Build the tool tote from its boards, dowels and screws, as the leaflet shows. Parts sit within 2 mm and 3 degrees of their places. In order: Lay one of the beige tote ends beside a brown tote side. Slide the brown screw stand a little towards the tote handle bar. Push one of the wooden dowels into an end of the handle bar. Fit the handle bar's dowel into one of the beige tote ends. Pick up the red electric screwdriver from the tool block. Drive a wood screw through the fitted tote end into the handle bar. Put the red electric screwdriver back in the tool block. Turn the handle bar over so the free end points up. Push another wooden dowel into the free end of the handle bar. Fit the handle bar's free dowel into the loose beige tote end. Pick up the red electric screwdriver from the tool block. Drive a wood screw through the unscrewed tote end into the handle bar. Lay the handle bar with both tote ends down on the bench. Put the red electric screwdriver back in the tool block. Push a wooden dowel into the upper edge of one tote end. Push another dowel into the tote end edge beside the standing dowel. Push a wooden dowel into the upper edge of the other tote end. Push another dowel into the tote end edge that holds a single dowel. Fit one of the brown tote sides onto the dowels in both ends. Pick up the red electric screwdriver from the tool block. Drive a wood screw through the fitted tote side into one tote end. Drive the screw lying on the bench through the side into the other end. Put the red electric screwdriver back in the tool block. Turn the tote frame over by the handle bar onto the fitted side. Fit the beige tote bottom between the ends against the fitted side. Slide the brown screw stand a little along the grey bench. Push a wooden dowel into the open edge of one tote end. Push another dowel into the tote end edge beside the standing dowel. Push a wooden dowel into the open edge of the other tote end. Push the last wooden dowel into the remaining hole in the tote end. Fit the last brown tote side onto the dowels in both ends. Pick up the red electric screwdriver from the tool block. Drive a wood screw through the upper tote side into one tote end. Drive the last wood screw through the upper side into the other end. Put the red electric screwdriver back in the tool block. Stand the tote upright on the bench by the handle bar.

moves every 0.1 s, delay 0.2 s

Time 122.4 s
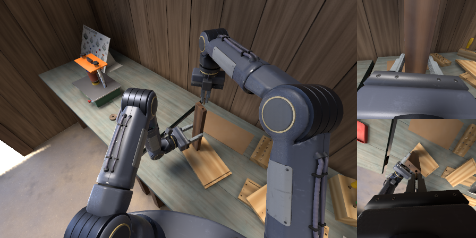C550 R529617367500600500598500479006e553554292 L528669371587499549549500413060e474591336 E512549

hold
R499505498
R499511498
R499513498
R500512499
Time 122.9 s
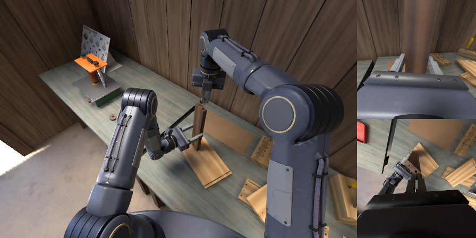C550 R529619367500600500598500479006e553554292 L528669371587499549549500413060e474591336 E512549

R500510499
R500508499
R500505498
hold
hold
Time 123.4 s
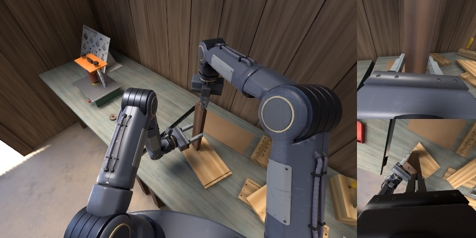C550 R529624367500600500598500479006e553554293 L528669371587499549549500413060e474591336 E512549

R500504499
R500506499500500500510
R500505499500500500507
hold
hold
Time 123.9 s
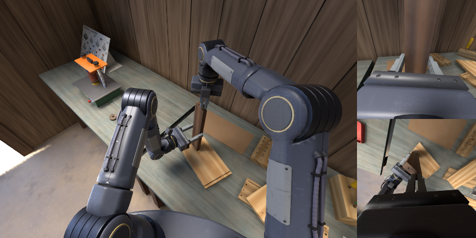C550 R529625367500600500598500479006e554555293 L528669371587499549549500413060e474592336 E512549

hold
hold
R500497498
R500488499
R499481499
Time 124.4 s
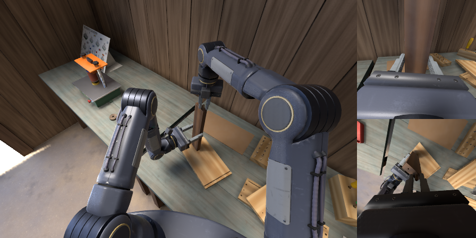C550 R529626367500600500598500479014e553555293 L528669371587499549549500413060e474591336 E512549

R495488500
R491502501
R493512501
R497515499
R498517498
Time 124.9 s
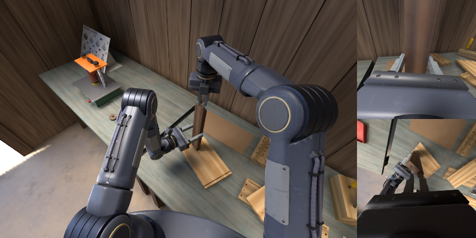C550 R527622368501600501598500479014e552555294 L528669371587498549549500413060e474592336 E512549

R498518499
R497520499
R497522499
R497524499
R498525499
